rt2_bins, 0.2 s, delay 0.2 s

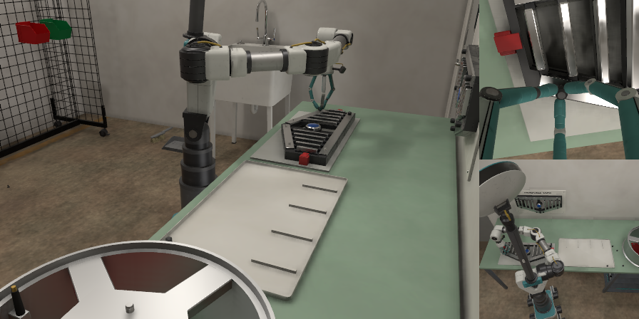R 500 243 63, -1 -1 -100, -84 -54 1, 11, tips 0 -8 198, 11 8 199, -11 8 199. Base. Camera 349 -1563 611, -10 91 -41, 99 11 0

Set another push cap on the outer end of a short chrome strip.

0 128 128 128 128 128 128 233 128 125 128 130 130 129 125 129 129 128 128 128
